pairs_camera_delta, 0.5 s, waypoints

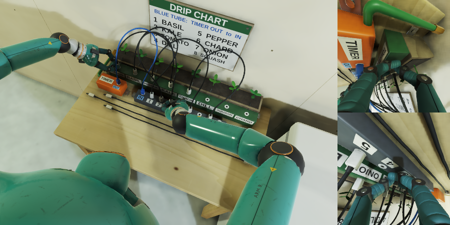R 16 -37 926, -13 -30 94, -89 46 2, 0, tips 0 -7 144, 12 -4 141, -12 14 146. L -234 -211 979, 68 17 71, 2 -98 22, 0, tips 0 8 144, 12 6 141, -12 -13 146. Base. Camera 1567, 3 -48 -88

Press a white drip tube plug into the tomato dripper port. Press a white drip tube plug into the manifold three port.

R: position x=+0 y=+1 z=+2 rotation rx=-1.3 ry=-0.5 rz=+0.3 thumb thumb_x=+0 thumb_y=-3 thumb_z=+0 index index_x=+0 index_y=+2 index_z=+0 middle middle_x=+0 middle_y=+2 middle_z=+0 | L: position x=+0 y=+1 z=+2 rotation rx=-1.1 ry=-0.6 rz=+0.5 thumb thumb_x=+0 thumb_y=+2 thumb_z=+0 index index_x=+0 index_y=-2 index_z=+0 middle middle_x=+0 middle_y=-1 middle_z=+0 | base forward=+0 left=+0 turn_left=+0.0
